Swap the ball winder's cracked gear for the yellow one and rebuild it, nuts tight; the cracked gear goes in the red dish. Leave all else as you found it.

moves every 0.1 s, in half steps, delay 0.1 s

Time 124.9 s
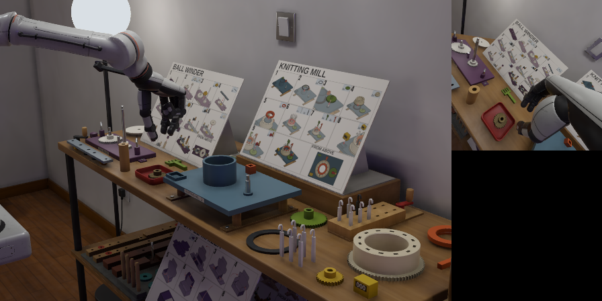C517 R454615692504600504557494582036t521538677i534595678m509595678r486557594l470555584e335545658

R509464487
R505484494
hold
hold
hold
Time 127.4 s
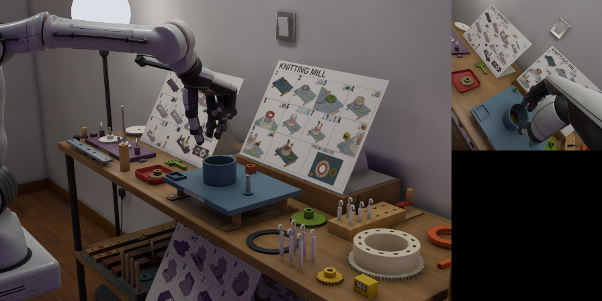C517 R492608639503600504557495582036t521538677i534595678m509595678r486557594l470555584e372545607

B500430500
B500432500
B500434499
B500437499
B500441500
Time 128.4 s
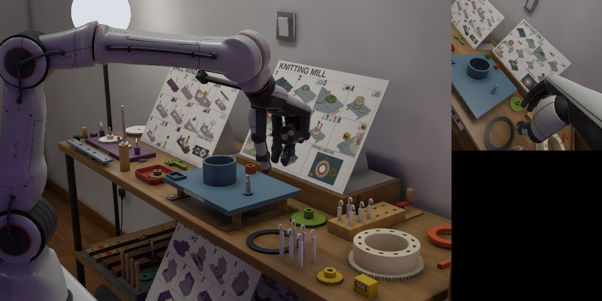C517 R528608588503600504557495582036t521538677i534595678m509595678r486557594l470555584e408545556

B500481500
B500489500
hold
hold
hold
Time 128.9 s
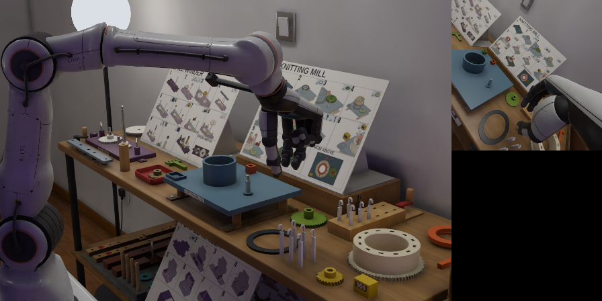C517 R531608583503600504557495582036t521538677i534595678m509595678r486557594l470555584e411545552

hold
hold
R505506488500502500500
R511516474500506500500
R522530454500508500500
R530538439500512500500
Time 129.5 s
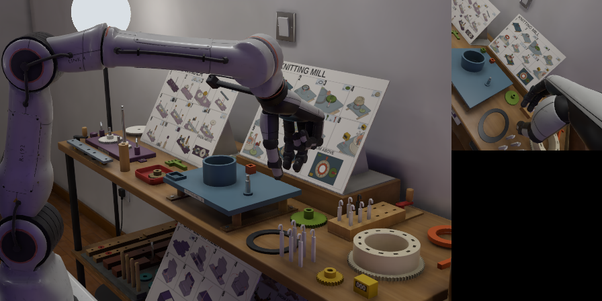C517 R533611579503600504559495581036t521538677i534595678m509595678r486557594l470555584e413546551

R534546430500514500500
R535548427500514500500
R537548425499514498500
R537546427499516498500
R537546425499516498500
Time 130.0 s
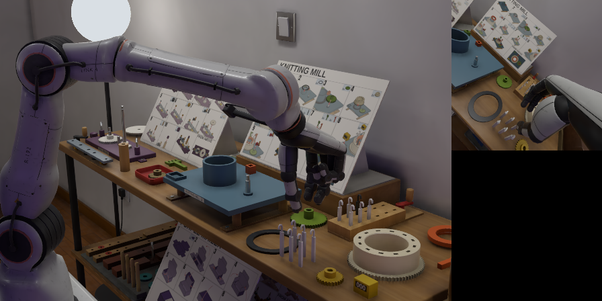C517 R543624560503600504569495572036t521538677i534595678m509595678r486557594l470555584e422548547

R535548427499514498500
R528554440498512499500
R522558454498510499500
R512550476
R504536493
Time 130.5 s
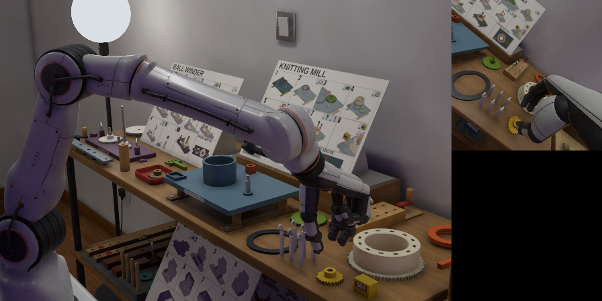C517 R552639543503600504577495564036t521538677i534595678m509595678r486557594l470555584e431551543

R500518500
hold
R498496501
hold
hold
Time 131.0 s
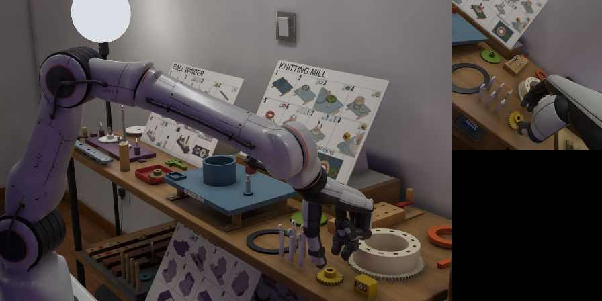C517 R552642543504600503577495564036t521538677i534595678m509595678r486557594l470555584e432551543

hold
R498506501t500505500i500495500m500495500
R498514501
R498520501t500501500i500499500m500499500
R498520501t500504499i499498499m500499499r500500499
R498518501t500501500i500499500m500499500
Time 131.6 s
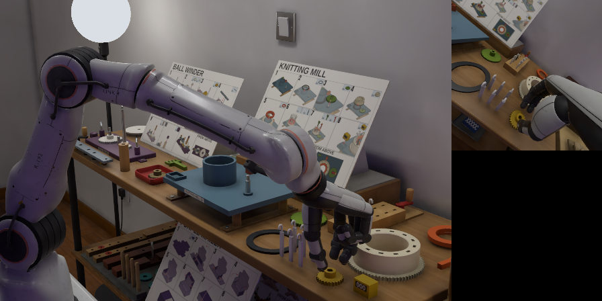C517 R552646543504600503577495564029t521542677i534591678m509592678r486557594l470555584e433552542

R498516501t500504500i500498500m500498500
R498510501t500506498i500497499m500496499r500500496l500501497
Rt501511497i499494499m500494498l501501496
Rt500498500i500501500m500500501r500500501l500500501
hold
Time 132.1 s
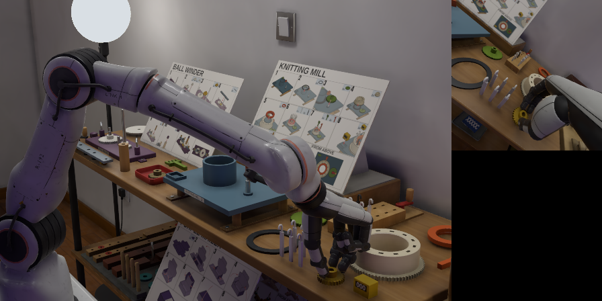C517 R552649543504600503577495564015t522550674i533587677m508586676r486557590l470556581e433552542

Rt499492502i500503501l500500503
R500502500t500497501
R500506500l501500500
R498508501
R498506501
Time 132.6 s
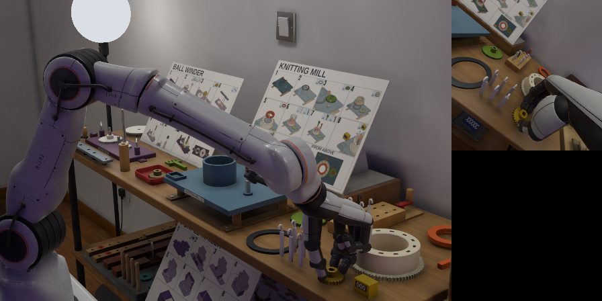C517 R552650543504600503577495564025t521543677i533590678m509589678r486557594l470556584e434552542

R498498501
Rm501501500
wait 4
R501496502
hold
R501496504
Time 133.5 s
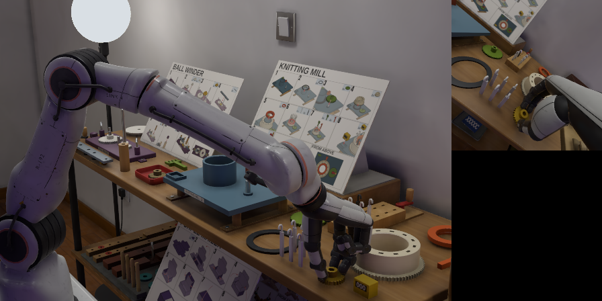C517 R552650543504600503577495564025t521543677i533590678m509590678r486557594l470556584e434552542

R503498503
hold
hold
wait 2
R498500501
Rt500505500i500495500m500494500
